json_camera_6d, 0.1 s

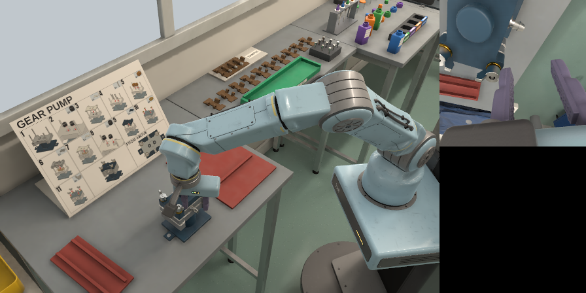R -78 139 936, 0 74 68, 100 7 -7, 38. Base. Camera 884, 0 -73 -68
{"arm": {"position": [-0.078, 0.139, 0.936], "rotation": [0.097, -0.674, 0.732, 0.995, 0.068, -0.069], "gripper": 0.038}, "base": [0.000, 0.000, 0.000]}

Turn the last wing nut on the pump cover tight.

{"arm": {"position": [-0.088, 0.152, 0.922], "rotation": [0.095, -0.674, 0.733, 0.995, 0.067, -0.068], "gripper": 0.038}, "base": [0.000, 0.000, 0.000]}
